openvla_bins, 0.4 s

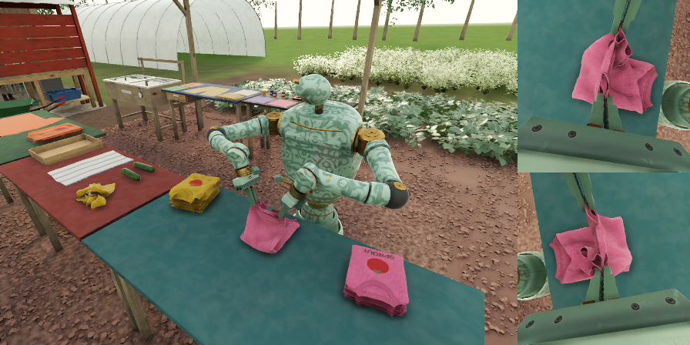R -19 123 1109, 31 94 14, -60 31 -74, 3. L 89 161 1042, -39 71 59, 57 -31 76, 4. Base. Camera 786, -2 -88 -48

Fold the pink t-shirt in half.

128 128 128 128 128 128 7 128 128 128 128 128 128 0 128 128 128
